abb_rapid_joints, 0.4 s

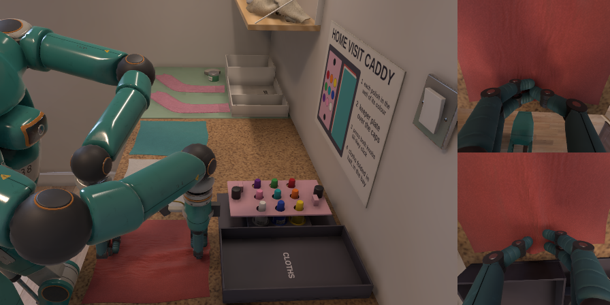R joints 87 46 -75 86 81 -80 -31, 526 -129 798, 0 0 -100, 0 100 0, 16, tips 0 -10 146, 12 22 147, -12 24 146. L joints 103 12 -89 94 -99 76 15, 328 -128 795, 1 0 -100, 1 -100 0, 0, tips 0 2 137, 12 -7 141, -12 -5 141. Torso joints 443. Base. Camera 545 -717 1411, 6 85 -52, 100 -5 3
T_ROB_R: MoveAbsJ [87.2,46.2,-74.8,86.4,80.9,-79.9,-30.8], vmax, fine, tool0;
T_ROB_R: g_MoveTo 16.0;
T_ROB_R: Set_thumb [0.0,-10.2,145.8];
T_ROB_R: Set_index [11.5,22.0,146.9];
T_ROB_R: Set_middle [-11.5,23.9,146.3];
T_ROB_L: MoveAbsJ [102.7,11.7,-88.9,93.8,-98.5,76.0,15.5], vmax, fine, tool0;
T_ROB_L: g_MoveTo 0.0;
T_ROB_L: Set_thumb [0.0,2.5,136.8];
T_ROB_L: Set_index [11.5,-6.8,141.3];
T_ROB_L: Set_middle [-11.5,-5.4,141.1];
Set_torso [442.7];
Set_base [0.0,0.0,0.0];

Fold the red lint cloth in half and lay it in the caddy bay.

T_ROB_R: MoveAbsJ [87.2,46.3,-74.8,86.5,80.9,-79.9,-30.8], vmax, fine, tool0;
T_ROB_R: g_MoveTo 7.3;
T_ROB_R: Set_thumb [0.0,-5.2,144.3];
T_ROB_R: Set_index [11.5,17.5,146.0];
T_ROB_R: Set_middle [-11.5,20.2,146.3];
T_ROB_L: MoveAbsJ [102.7,11.8,-88.9,93.9,-98.6,76.0,15.5], vmax, fine, tool0;
T_ROB_L: g_MoveTo 4.4;
T_ROB_L: Set_thumb [0.0,10.7,145.6];
T_ROB_L: Set_index [11.5,-9.6,146.8];
T_ROB_L: Set_middle [-11.5,-9.1,146.7];
